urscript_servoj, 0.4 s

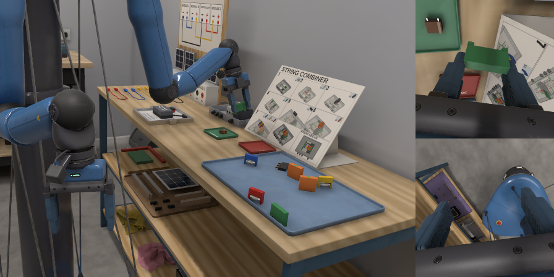R joints 11 -13 127 0 -107 -138, 359 -268 54, 11 -2 -99, -79 -61 -8, 94. L joints 74 10 110 16 -109 -102, 253 615 110, 29 10 -95, 54 81 25, 51. Torso joints 762. Base. Camera 888 -737 472, -47 82 -32, 85 52 8
servoj([0.1880, -0.2344, 2.2112, 0.0009, -1.8618, -2.4086]) # right
rq_move(0) # right
servoj([1.2922, 0.1734, 1.9258, 0.2716, -1.9045, -1.7874]) # left
rq_move(117) # left
set_torso([0.762])
set_base([0.000, 0.000, 0.0000])

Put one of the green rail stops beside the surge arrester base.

servoj([0.1868, -0.2339, 2.2105, -0.0002, -1.8617, -2.4079]) # right
servoj([1.4008, 0.4291, 1.5065, 0.2496, -1.7973, -1.8537]) # left
rq_move(146) # left
set_base([0.000, 0.000, -0.0003])
